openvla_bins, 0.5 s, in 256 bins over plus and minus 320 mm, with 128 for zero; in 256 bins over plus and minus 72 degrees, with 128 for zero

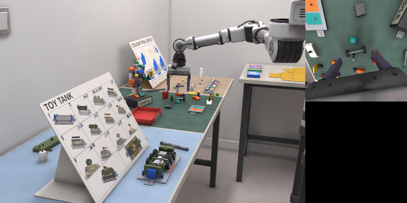R 132 -68 1834, -2 96 28, -99 -5 10, 89. Base. Camera 520, 1 -96 -28

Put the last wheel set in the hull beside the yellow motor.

128 140 131 128 128 128 188 128 128 128
